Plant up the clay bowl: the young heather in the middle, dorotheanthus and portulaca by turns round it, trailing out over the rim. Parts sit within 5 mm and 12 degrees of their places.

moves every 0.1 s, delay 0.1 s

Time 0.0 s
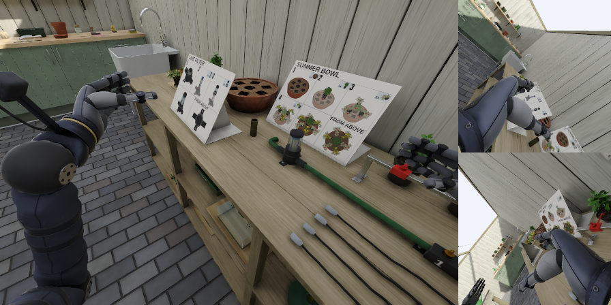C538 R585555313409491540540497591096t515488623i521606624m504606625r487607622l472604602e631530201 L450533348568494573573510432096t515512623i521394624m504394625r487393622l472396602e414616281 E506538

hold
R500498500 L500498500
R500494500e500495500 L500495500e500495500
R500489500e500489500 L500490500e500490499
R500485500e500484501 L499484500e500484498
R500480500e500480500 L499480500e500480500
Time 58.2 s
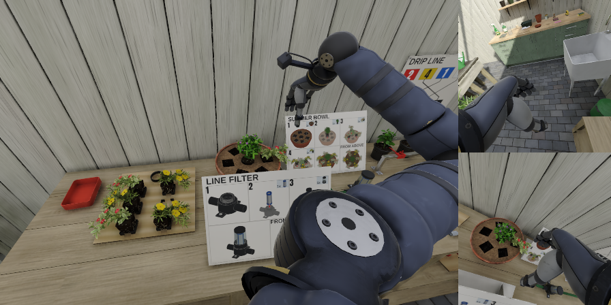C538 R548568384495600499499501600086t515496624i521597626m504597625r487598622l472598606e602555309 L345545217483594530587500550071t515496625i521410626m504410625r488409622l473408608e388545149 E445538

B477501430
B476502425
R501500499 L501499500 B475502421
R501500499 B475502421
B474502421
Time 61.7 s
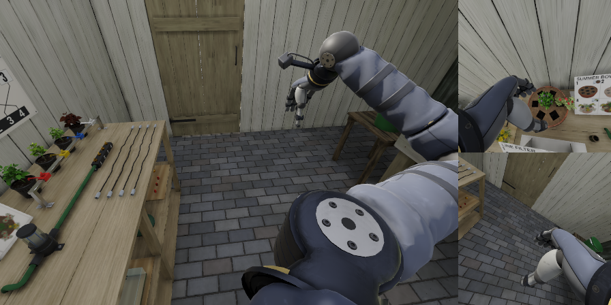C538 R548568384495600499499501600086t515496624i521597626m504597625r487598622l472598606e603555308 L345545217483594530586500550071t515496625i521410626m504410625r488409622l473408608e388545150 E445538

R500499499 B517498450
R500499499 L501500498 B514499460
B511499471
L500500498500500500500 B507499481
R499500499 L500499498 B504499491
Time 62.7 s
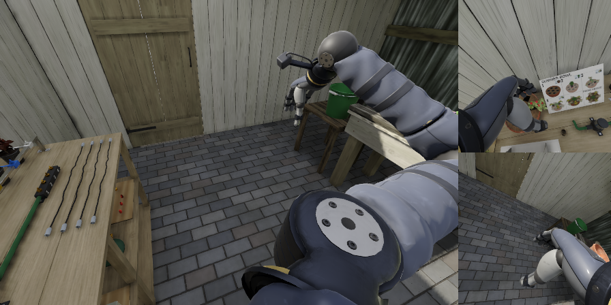C538 R547567384494600499499501600086t515496624i521597626m504597625r487598622l472598606e602555309 L345545217483594530586500550071t515496625i521410626m504410625r488409622l473408608e387545149 E445538

hold
R500500500
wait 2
B500500500
R500504500e500504500 L500504500e500504500
R500512500e500512500 L500512500e500512500
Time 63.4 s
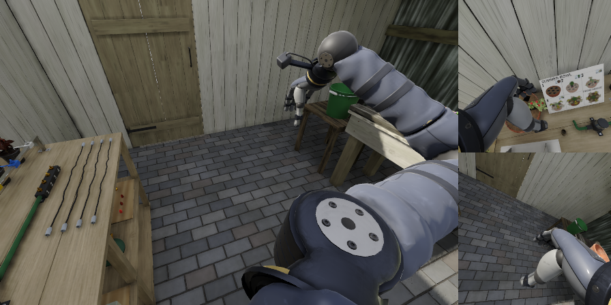C538 R547568384495600499499501600086t515496624i521597626m504597625r487598622l472598606e602555309 L345545217483594530586500550071t515496625i521410626m504410625r488409622l473408608e388545149 E445538

R500519500e500519500 L500519500e500519500
R500522500e500521500 L500522500e500522500
R500521500e500522500 L500521500e500521500
R500516500e500518501 L500516500e500517501
R500508500e500509501 L500507500e500509500
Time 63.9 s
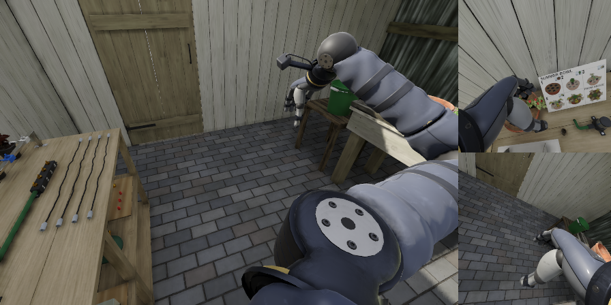C538 R548568384495600499499501600086t515496624i521597626m504597625r487598622l472598606e602555309 L345546217483594530586500550071t515496625i521410626m504410625r488409622l473408608e388545149 E445538

hold
hold
hold
hold
L500501500
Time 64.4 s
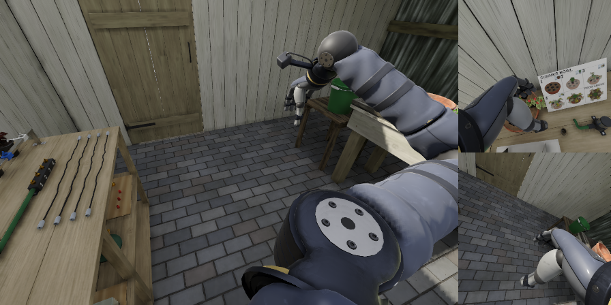C538 R548567384495600499499501600086t515496624i521597626m504597625r487598622l472598606e602555309 L345545217483594530586500550071t515496625i521410626m504410625r488409622l473408608e388544149 E445538

E509500
E528499
E553499
E580498
E606497
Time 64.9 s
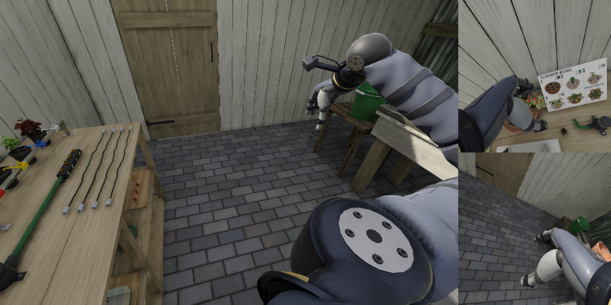C538 R569568376494600500513501599086t515496624i521597626m504597625r487598622l472598606e613555294 L346545238487594532593500538071t515496625i521410626m504410625r488409622l473408608e378545165 E453538

E629497
E648496
E662496
E670496
E674496
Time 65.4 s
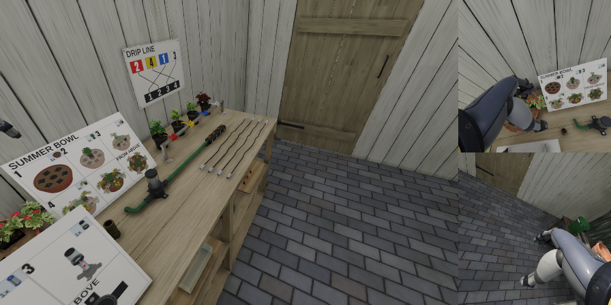C537 R653568288496600504577501564086t515496624i521597626m504597625r487598622l472598606e629555198 L395546339512594532594500465071t515496625i521410626m504410625r488409622l473408608e370545263 E496537

E672496
E665496
E652496
E634497
E612497
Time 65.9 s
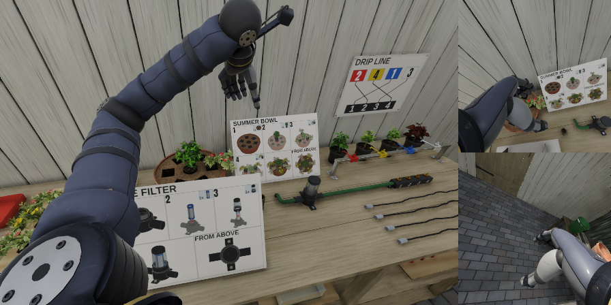C536 R644569144500600506598501479086t515496624i521597626m504597625r487598622l472598606e559556106 L524546377533594510531500405071t515496625i521410626m504410625r488409622l473408608e449546350 E547535

E587498
E559499
hold
hold
hold
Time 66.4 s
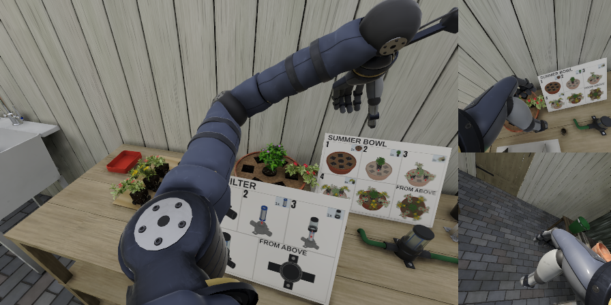C535 R602569094502600505583501444086t515496624i521597626m504597625r487598622l472598606e510556092 L580546356534594497492500400071t515496625i521410626m504410625r488409622l473408608e500546360 E570535

hold
hold
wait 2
L491490502e493491500
L480481504500501501500e481483501
R499499500 L465487507500501502500e467488503
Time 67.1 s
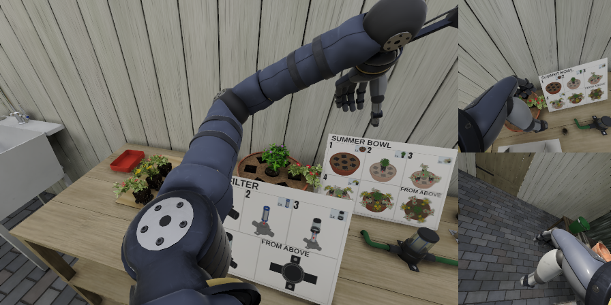C535 R601569094502600505582501443086t515496624i521597626m504597625r487598622l472598606e508556092 L578544356534594497491500400071t515496625i521410626m504410625r488409622l473408608e499544360 E570535

L453500509500501502500e457501504
L449510510500502502500e452511503
L450515511500502503500
L451517510500502503500
L451517509500502503500
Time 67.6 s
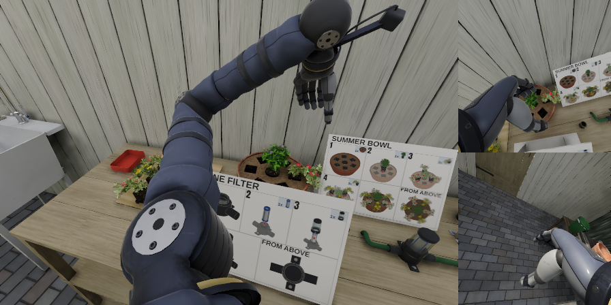C535 R601569094502600505582501443086t515496624i521597626m504597625r487598622l472598606e508556092 L553547361530595496488500401071t515496625i521410626m504410625r488409622l473408608e477546361 E570535

L450516509
L450517510500501502500
L450517510501501503500
L451517510500502503500e451521475
L451517510500502503500e449518469
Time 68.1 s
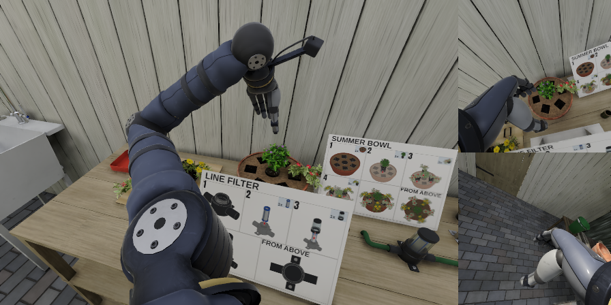C535 R601569094502600505582501443086t515496624i521597626m504597625r487598622l472598606e509556092 L526556366526597497486500401071t515496625i521410626m504410625r488409622l473408608e448556353 E570535

L451518510500501503500e448511462
L450517509501501503500e452510458
L450516509500502502500e460516458
L451517510500502502500e469519460
L451517511500501502500e475519461
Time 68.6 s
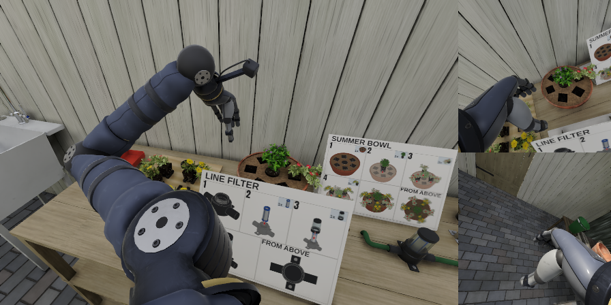C535 R601569094502600505582501443086t515496624i521597626m504597625r487598622l472598606e509556092 L499565371521598496482500402071t515496625i521410626m504410625r488409622l473408608e422564333 E570535

L451517511501501503500e479519462
L450517510501501503500e486524467
L450517509501501503500e490524469
L451517509500502502500e491519469
L451517510500502502500e493515472
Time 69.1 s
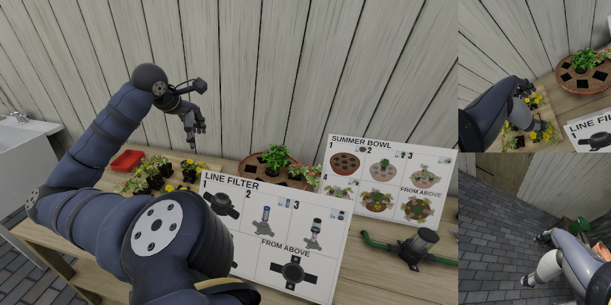C535 R601569094502600505582501443086t515496624i521597626m504597625r487598622l472598606e509556092 L471575376517599497480500402071t515496625i521410626m504410625r488409622l473408608e412576313 E570535

L451517510501501503500e501524482
L451517510501501503500e514537497
L451517511501501503500e521540506
L451518511501501503500e520532507
L451518510500502503500e514521506
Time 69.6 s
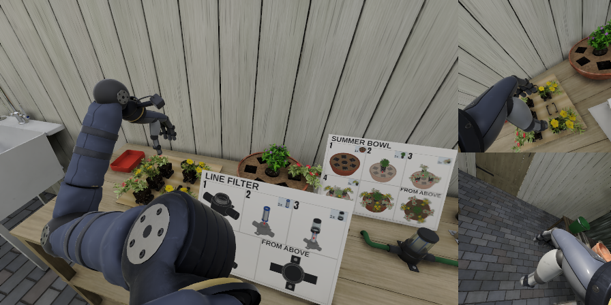C535 R601569094502600505582501443086t515496624i521597626m504597625r487598622l472598606e508556092 L444585382513599497477500403071t515496625i521410626m504410625r488409622l473408608e416592306 E570535

L450517509500502503500e509512504
L450517509501501503500e504505502
L452519509501501503500e502502500
L454523509501501504500
L456527510501501504500e501501500
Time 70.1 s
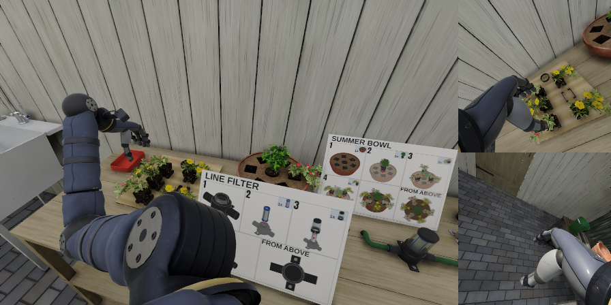C535 R601569094502600505582501443086t515496624i521597626m504597625r487598622l472598606e508556092 L420594386510600497474500403071t515496625i521410626m504410625r488409622l473408608e420599308 E570535

L459531508501501503500e503503502
L466536507501501502500e506508503
L474540506501501503500e509511503
L484537504e513514504
L493530502501501502500e514515504
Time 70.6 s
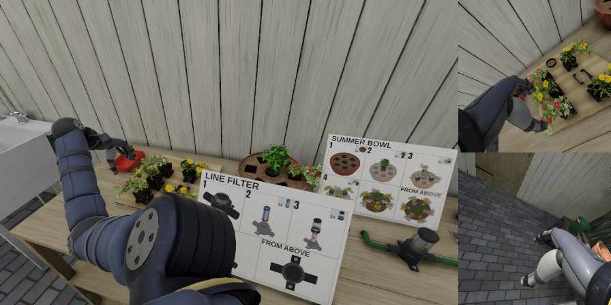C535 R601569094502600505582501443086t515496624i521597626m504597625r487598622l472598606e509556092 L399615390505600498472500404071t515496625i521410626m504410625r488409622l473408608e423601309 E570535

L498518501e509510503
hold
hold
hold
L513510495499497497500e520517507
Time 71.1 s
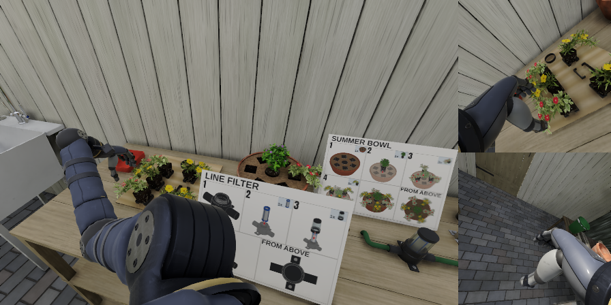C535 R601569094502600505582501443086t515496624i521597626m504597625r487598622l472598606e508556092 L398621390503600499471500404071t515496625i521410626m504410625r488409622l473408608e426605310 E570535

L525522492498496494500e540531514
L525529493499497495500e546530517
L518530495e542522516
L512530497499500500500e534515513
L507527498t500498500i500502500m500502500r500502500l500502501e526509510
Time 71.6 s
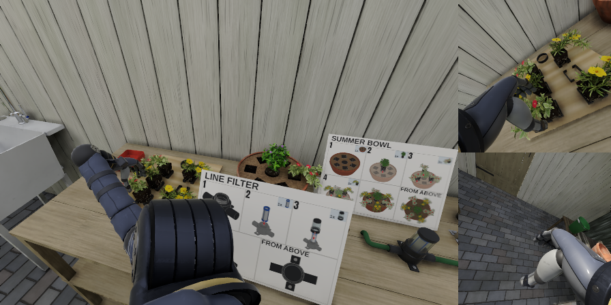C535 R601569094502600505582501443086t515496624i521597626m504597625r487598622l472598606e508556092 L407632387510600498475501403072t515496625i521410626m504410625r488409622l473408608e444617316 E570535

L503521499t500497500i500501500m500501500e518505507
L502516500t500491500i500504500m500503500r500502500e511503504
L501509500t500484500i500507500m500505500e506502502
Lt500486499i500507500m500505500
Lt500507500i500496500m500499500
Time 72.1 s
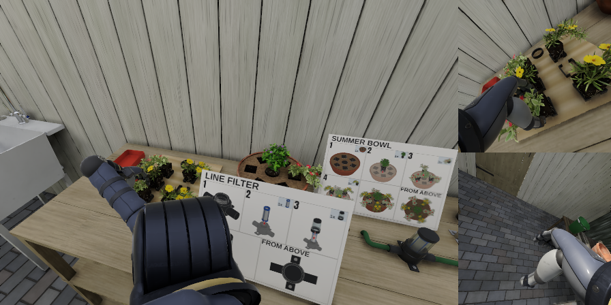C535 R601569094502600505582501443086t515496624i521597626m504597625r487598622l472598606e508556092 L409642387510600498475500403054t515485625i521417626m504414625r488412622l473410609e453620320 E570535

L500500501t500505500i500503500m500504500r500504500l500504500
Li500505500m500511500r500512500l500512500
L500500500t500502500i500510500r500512500l500512500
Lt500496499i500501499m500501499r500507500l500506500
Lt500487498i500503499m500500499r500504500l500503500
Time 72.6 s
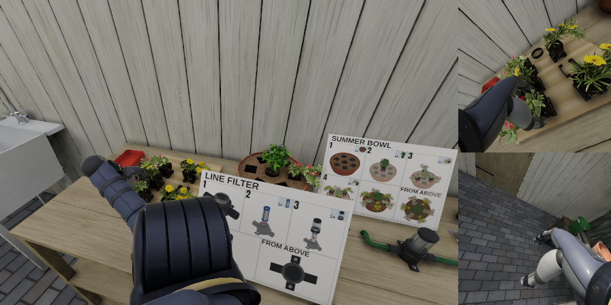C535 R601569094502600505582501443086t515496624i521597626m504597625r487598622l472598606e508556092 L409642387509600497475500403050t515489625i521424626m504424625r488423622l473421609e453620320 E570535

Lt501480497i500505499m500501499
Lt501482497i500508499m500504499r500503499l500502500
Li500510499m500506500r500504499l500503500
hold
Lm500506499
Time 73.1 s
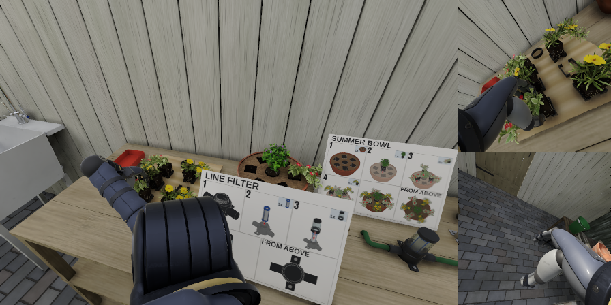C535 R601569094502600505582501443086t515496624i521597626m504597625r487598622l472598606e508556092 L409642387509600497475500403045t516483624i521423625m504423625r487424621l473425609e453620320 E570535

hold
L500499500
L500494500
L501488500
L501479500
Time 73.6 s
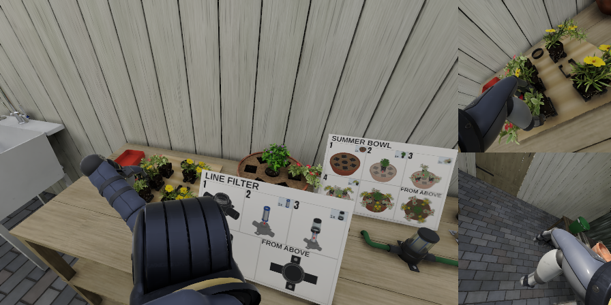C535 R601569094502600505582501443086t515496624i521597626m504597625r487598622l472598606e508556092 L409641387509600497475500403045t516483624i521423625m504423625r487425621l473426609e453620320 E570535

L500470500e489493502
L499463500t499483498e481491497
L500460500e477489496
L500460500e478487498
L500463500e479486499
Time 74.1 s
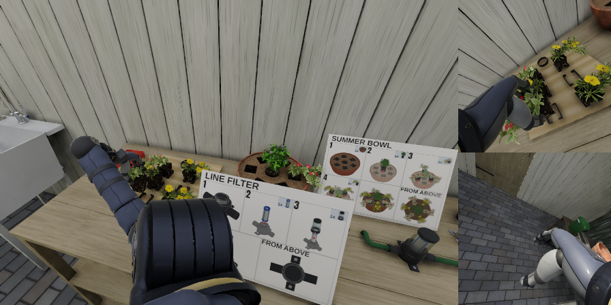C535 R601569094502600505582501443086t515496624i521597626m504597625r487598622l472598606e509556092 L409623387509600497475500403045t515484624i521423625m504423625r487425621l473426609e446616320 E570535

L500477500e486491498
hold
L500500500
hold
L501497500
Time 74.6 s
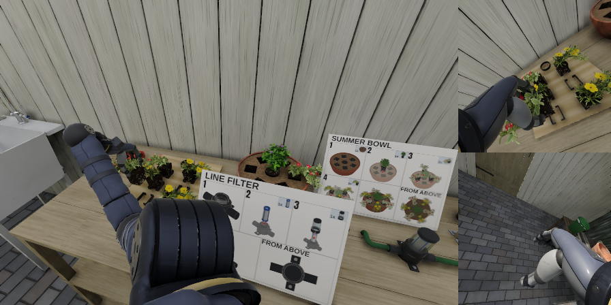C535 R601569094502600505582501443086t515496624i521597626m504597625r487598622l472598606e508556092 L409615387509600497475500403045t515484625i521423625m504423625r487425621l473426609e440612319 E570535

L502485500500498500500
L504470499500495499500e492490504
L509459499500492499500e488487502
L516455499500491499500e484486499
L525456500500490499500e484487498
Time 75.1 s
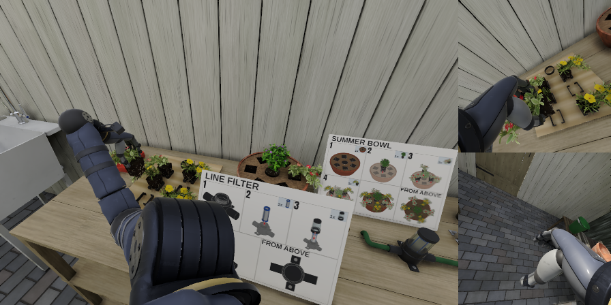C535 R601569094502600505582501443086t515496624i521597626m504597625r487598622l472598606e508556092 L412602386511599498484500401045t515484625i521423625m504423625r487425621l473426609e437609321 E570535

L533460500500490499500e486487499
L539466500500490499500e487487498
L543471500500490498500e485486496
L546476499500490498500e483483495
L548480499500490498500e483480497
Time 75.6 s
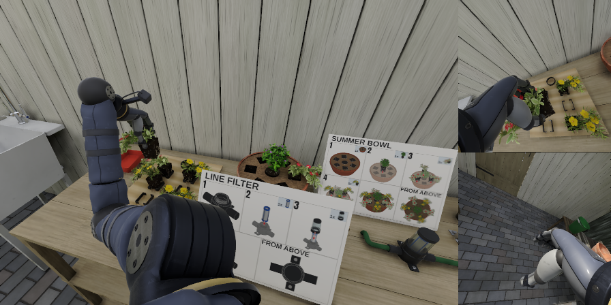C535 R601569094502600505582501443086t515496624i521597626m504597625r487598622l472598606e508556092 L432582387512599501503500400045t515484625i521423625m504423625r487425621l473426609e429601319 E570535

L549484499500490498500e483476500
L550487500500490498500e484471503
L551489500500490498500e486466507
L552491500500489498500e490462512
L552492499500489498500e494458517
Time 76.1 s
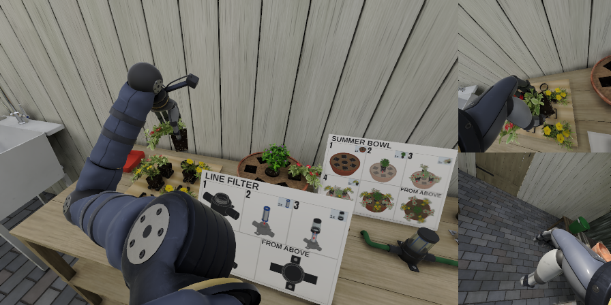C535 R601569094502600505582501443086t515496624i521597626m504597625r487598622l472598606e508556092 L460575387514599503522500402045t515484625i521423625m504423625r487425621l473426609e420587320 E570535

L552493499500490498500e501455522
L552495500500490498500e506456525
L552498500501490498500e515455528
L552502500501490499500e521458530
Re500499499 L552505499500490499500e529463532
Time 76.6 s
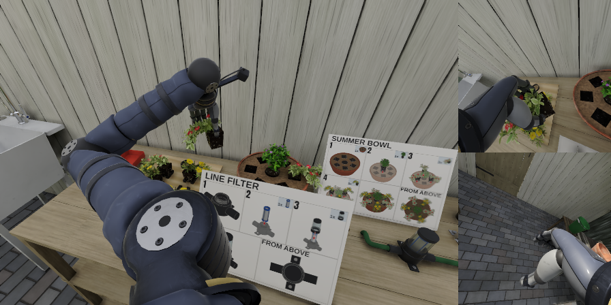C535 R601569094502600505582501443086t515496624i521597626m504597625r487598622l472598606e508556092 L488573387515599507540501408045t515484625i521423625m504423625r487425621l473426609e422563332 E570535

L550511499500489498500e536470531
L548517500501490498500e539480529
L545525500501490498500e540491527
L540531500500490498500
L532538500500490499500
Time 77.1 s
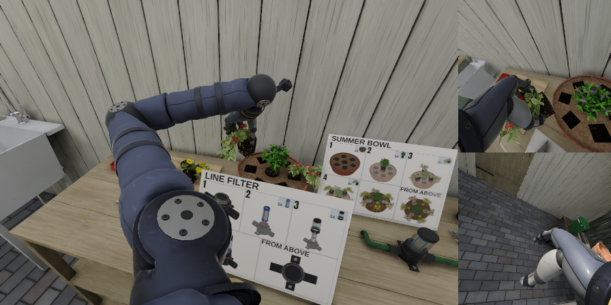C535 R601569094502600505582501443086t515496624i521597626m504597625r487598622l472598606e508556092 L512580387515598510555500417045t515484625i521423625m504423625r487425621l473426609e441549349 E570535

L525543500501490499500
L518545499501491499500t498483497r501502500
L511544499501492499500
L506539500500494499500
L502531500500496500500
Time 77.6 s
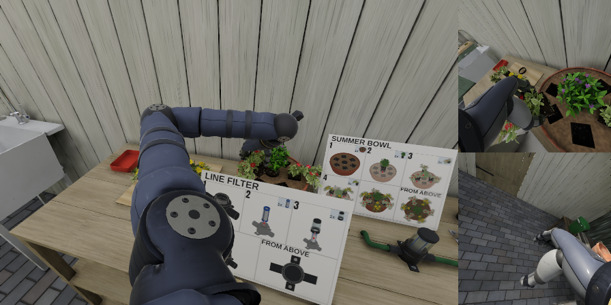C535 R601569094502600505582501443086t515496624i521597626m504597625r487598622l472598606e508556092 L525606387515598514570500428045t514483624i521424625m504423625r488424622l473426609e456553357 E570535

L501517499
L500505500
Lt501483497
hold
hold
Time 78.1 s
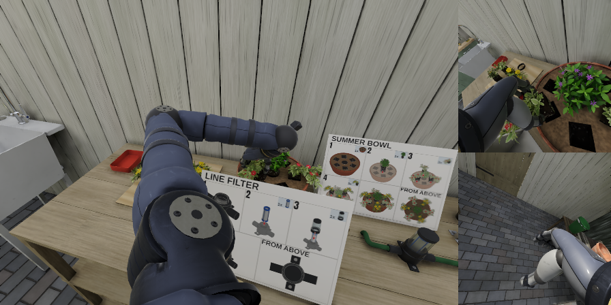C535 R601569094502600505582501443086t515496624i521597626m504597625r487598622l472598606e508556092 L526612387514598514572500430045t514483624i521423625m504423625r488424622l473426609e458555358 E570535

hold
L501507501500499500500
L502515503
L503518502
L502518501
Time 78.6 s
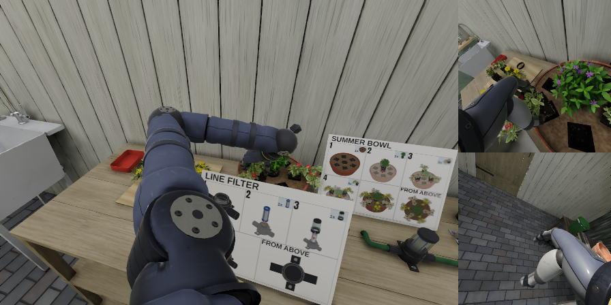C535 R601569094502600505582501443086t515496624i521597626m504597625r487598622l472598606e508556092 L526616387514598514572500431045t515483624i521423625m504423625r488424622l473426609e459555358 E570535

L502519502498500502500
L502519503496500504500
L503518503496500504500
L503517503496500504500
L502513501497500503500
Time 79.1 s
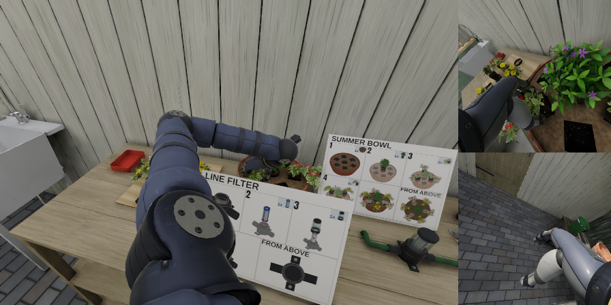C535 R601569094502600505582501443086t515496624i521597626m504597625r487598622l472598606e508556092 L527627389509599509572500431045t515483624i521423625m504423625r488424622l473426609e464559359 E570535

L501508500498500502500
L500504500
hold
Lt502483497i499509498l499500500
hold
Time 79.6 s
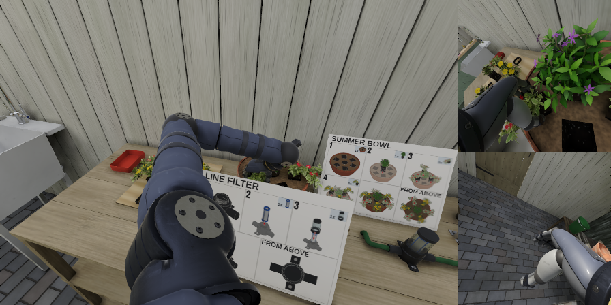C535 R601569094502600505582501443086t515496624i521597626m504597625r487598622l472598606e508556092 L528630389506600507572500431045t515483624i521423625m504423625r488424622l473426609e467560360 E570535

Lt501487498i499507499m500504499
Lt500496500i500503500m500502500r500501500l500499500
Lt499501500i501500500m500499500r500499500
Lt499502500i501498500m500498500r500497500l500497500
Lt499503500i500497500m500496500r500496500l500496500
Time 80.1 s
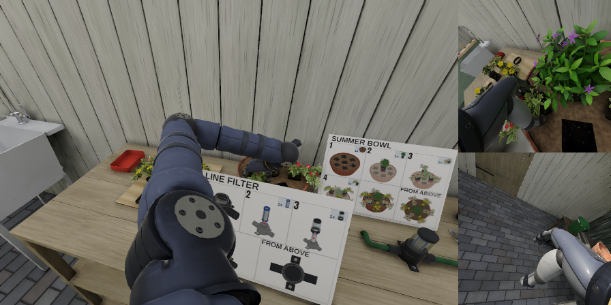C535 R601569094502600505582501443086t515496624i521597626m504597625r487598622l472598606e508556092 L528630389506600507572500431048t515485625i521422625m504422625r487423622l474426609e467560360 E570535

Lt500504500i500496500m500496500r500495500l500496500
Lt500512500i500488500m500489500r500488500l498485499
Lm500490500r500488500l499485499
Ll499487498
hold
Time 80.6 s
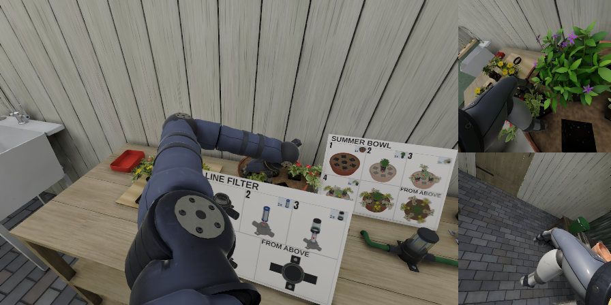C535 R601569094502600505582501443086t515496624i521597626m504597625r487598622l472598606e508556092 L528630389506600507572500431069t515495625i521411626m504411625r487411622l473411609e467560360 E570535

hold
Ll499499500
hold
hold
L499493500t500506500i500494500m500493500r500494500l500495498
